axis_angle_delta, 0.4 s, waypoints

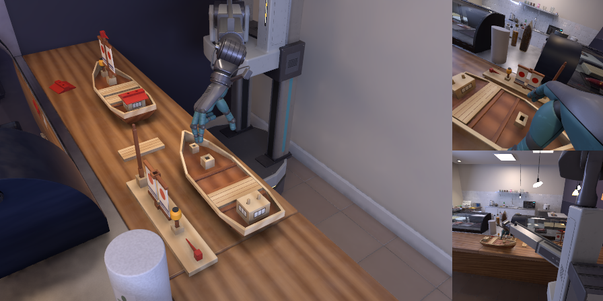R 601 692 156, -1 33 -94, 100 -4 -3, 93, tips 15 -10 122, 24 103 119, 6 105 123, -9 31 79, -18 32 70. Base. Camera 1127 1467 787, -47 -65 -60, -81 59 0

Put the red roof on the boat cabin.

position: 0.1 -0.1 1.6; thumb: 0.0 0.1 0.0; index: 0.0 0.0 0.0; middle: 0.0 -0.1 0.0; ring: 0.0 0.0 -0.1; little: 0.0 0.1 0.0
